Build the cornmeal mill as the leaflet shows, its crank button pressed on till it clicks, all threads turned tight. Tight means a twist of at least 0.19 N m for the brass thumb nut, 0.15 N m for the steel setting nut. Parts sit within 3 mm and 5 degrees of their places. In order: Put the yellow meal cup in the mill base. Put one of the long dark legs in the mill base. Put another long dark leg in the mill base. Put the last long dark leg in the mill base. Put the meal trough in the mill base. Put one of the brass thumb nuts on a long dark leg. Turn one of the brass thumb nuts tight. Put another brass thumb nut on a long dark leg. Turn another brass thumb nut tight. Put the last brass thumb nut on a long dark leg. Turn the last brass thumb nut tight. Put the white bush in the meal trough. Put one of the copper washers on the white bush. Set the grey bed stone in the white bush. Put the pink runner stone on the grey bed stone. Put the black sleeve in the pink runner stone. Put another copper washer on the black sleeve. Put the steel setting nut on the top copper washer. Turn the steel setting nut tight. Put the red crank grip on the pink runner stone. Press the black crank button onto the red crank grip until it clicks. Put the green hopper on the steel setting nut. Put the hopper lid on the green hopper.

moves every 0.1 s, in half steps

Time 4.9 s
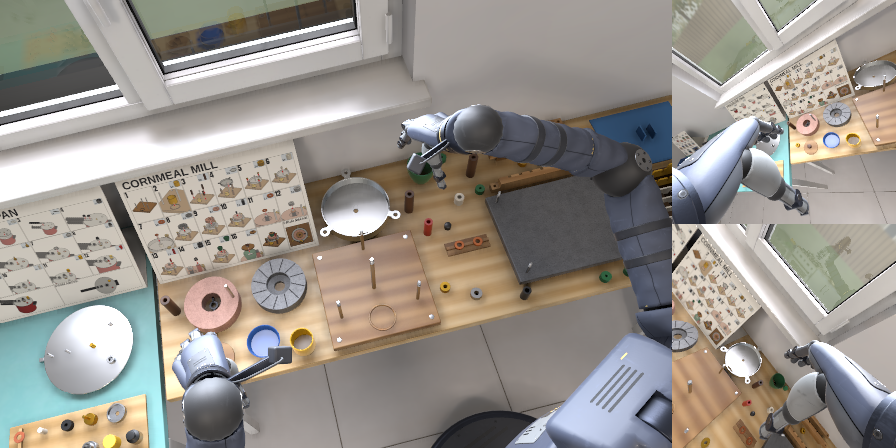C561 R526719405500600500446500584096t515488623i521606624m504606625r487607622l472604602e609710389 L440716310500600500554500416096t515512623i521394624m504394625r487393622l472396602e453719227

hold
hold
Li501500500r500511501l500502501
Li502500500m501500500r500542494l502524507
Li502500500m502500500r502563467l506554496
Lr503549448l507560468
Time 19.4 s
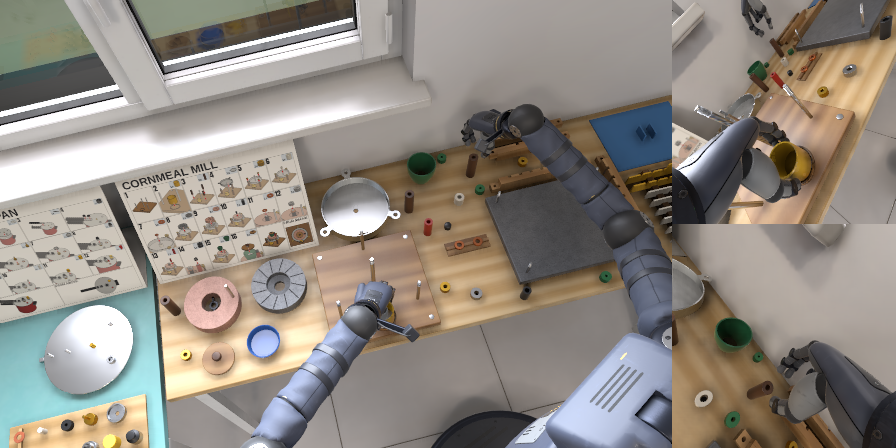C561 R568792464500600500447500585036t515521624i524572626m506572625r490540566l478539560e632768387 L503807364500600499469499405052t515487624i524420625m506421625r490458556l478458551e452741276

L498450496t500503500i500496500m500496500
L495434490t500507500i500493500m500492500r500501502l500501501e493460486
L486422477t500507500i500493500m500493500r500503503l501503503
L477416463t500494500i500505500m500505500r500502510l501503509
L469418448t500494500m500505500
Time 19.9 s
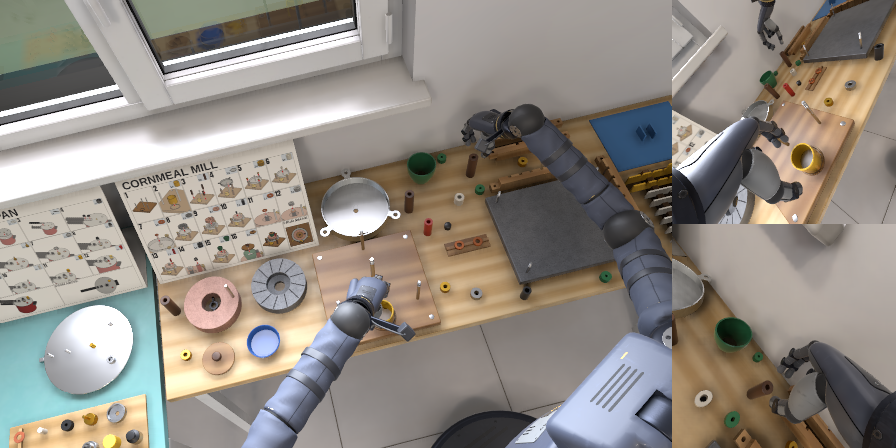C561 R568792464500600500447500585036t515521624i524572626m506572625r490540566l478539560e632768387 L499787358500600500469500405058t515489625i524417626m506417626r490461563l479461557e449732269

L464426438500500500500i500505500m500505500
L458436433t500496500i500504500m500504500
L455444428
L451454422t500499500i500501500m500501500e504492405
L450464418t500495499i499504499m500503499r500500498l500499499e509498399
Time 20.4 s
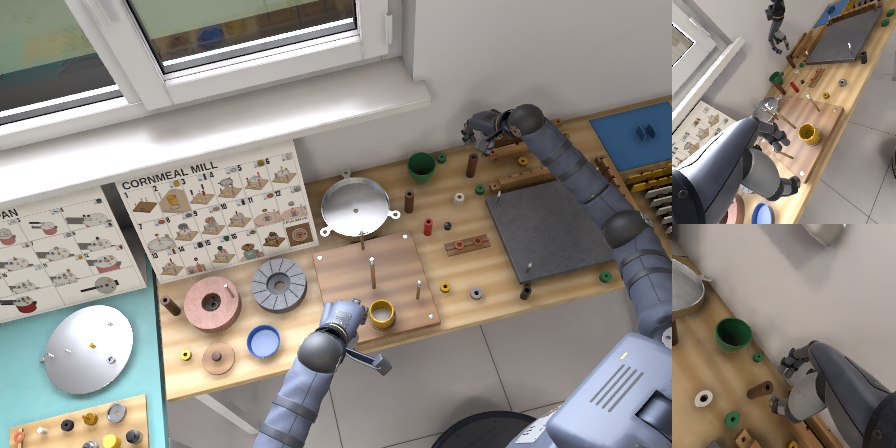C561 R568792464500600500447500585036t515521624i524572626m506572625r490540566l478539560e632767387 L487772338500600500470500405048t515485625i524422626m506422626r490460566l479461560e448727244

L447474415t500499500i500502500m500502500r500500499
L447484418t500495499i500503499m500504499r500500499l500500499
L456496432t500501500i500499500m500499500r500500501l500500501
L469504451
L484506475
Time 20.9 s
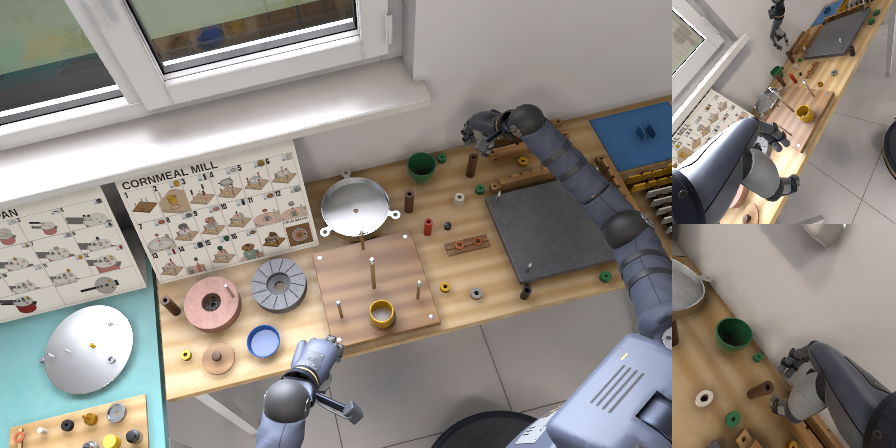C561 R568791464500600500447500585036t515521624i524572626m506572625r490540566l478539560e632767387 L476769320500600500470500405044t515483624i524424625m506423625r490460566l479461560e453731221

L495504493
hold
L500500500
R500502500
R499512499
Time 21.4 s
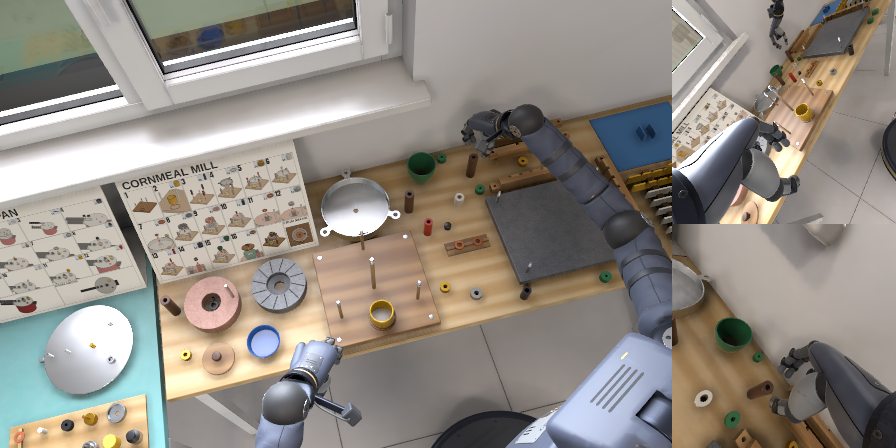C561 R568792464500600500447500585036t515521624i524572626m506572625r490540566l478539560e632767387 L475769320500600500469500405045t515483624i524424625m506423625r490460566l479461560e454731220

R497526497
R496544499
R497556497
R499562499
R500556500
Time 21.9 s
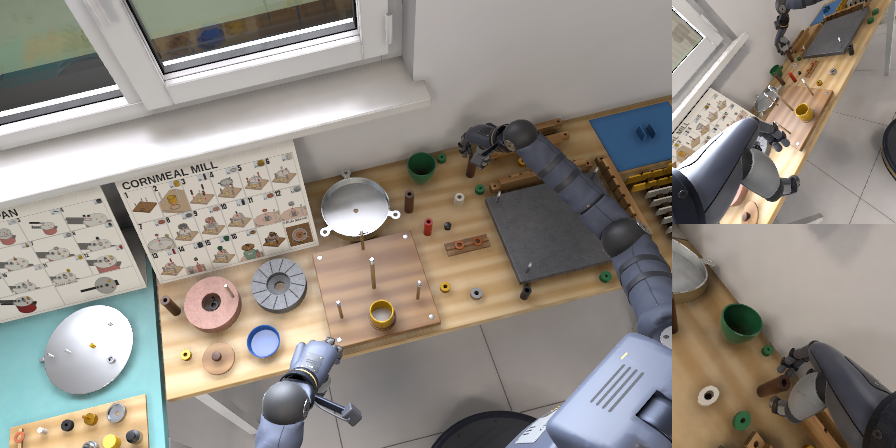C561 R567806464500600500447500585036t515521624i524572626m506572625r490540566l478539560e632772385 L475769320500600500469500405045t515483624i524424625m506423625r490460566l479461560e454731220

R500542500
R500526500
hold
hold
Rt500504500i500495500m500496500
